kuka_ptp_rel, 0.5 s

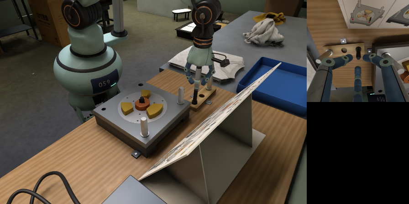R joints -19 29 101 -3 42 139, 459 162 115, 0 0 -100, -47 -88 0, 30, tips 0 -23 147, 20 11 146, -20 12 146. Torso joints 272. Base. Camera 818 -380 533, -58 52 -62, 68 73 -3

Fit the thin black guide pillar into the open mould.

PTP_REL {A1 0.37, A2 4.07, A3 0.70, A4 -0.29, A5 -4.80, A6 0.04}
GRIP(20.1)
SET_thumb({thumb_x 0.0, thumb_y 5.0, thumb_z -0.3})
SET_index({index_x -3.6, index_y -2.1, index_z 0.6})
SET_middle({middle_x 4.1, middle_y -2.2, middle_z 0.0})
